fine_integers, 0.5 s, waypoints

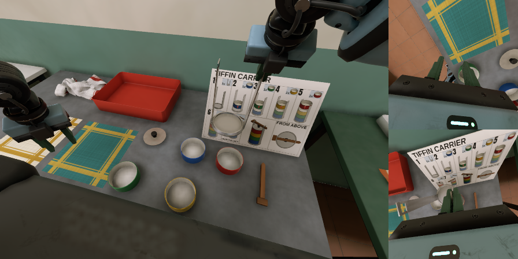R 540 -63 361, 47 -1 -88, -1 -100 1, 3. L 314 469 191, -1 12 -99, 76 -64 -9, 45. Base. Head 14 50. Camera 161 19 564, 62 16 -77, 24 -97 0
53989,-6256,36102,30349,-149,7620,291,31447,46873,19100,-27488,-12670,-556,4493,0,0,0,2444,8724

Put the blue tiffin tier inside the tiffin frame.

53940,-6253,36244,30411,-179,7648,21,32737,34326,17623,-30668,-6747,11,4493,3,2,-3,2428,8723
